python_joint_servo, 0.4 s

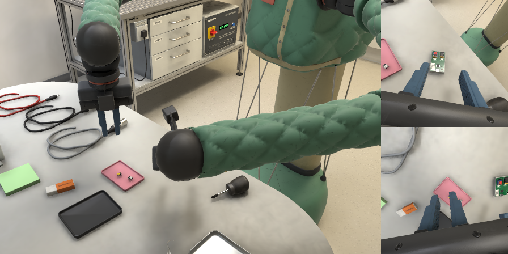R joints 90 8 -90 69 90 -90 -2, 894 143 109, -1 0 -100, -90 44 0, 18. L joints 83 51 -90 80 135 -90 81, 806 296 73, -45 -61 -66, -81 59 1, 52. Torso joints 577. Camera 1181 795 577, -52 -65 -56, -78 62 1
right.servo_j([1.573, 0.139, -1.571, 1.212, 1.567, -1.571, -0.042])
right.gripper.move(0.018)
left.servo_j([1.447, 0.882, -1.577, 1.404, 2.350, -1.571, 1.417])
left.gripper.move(0.052)
torso.move(0.577)

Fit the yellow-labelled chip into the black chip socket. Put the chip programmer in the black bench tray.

right.servo_j([1.522, 0.041, -1.594, 1.074, 1.536, -1.510, -0.401])
left.servo_j([1.375, 0.890, -1.556, 1.408, 2.425, -1.468, 1.437])
torso.move(0.576)
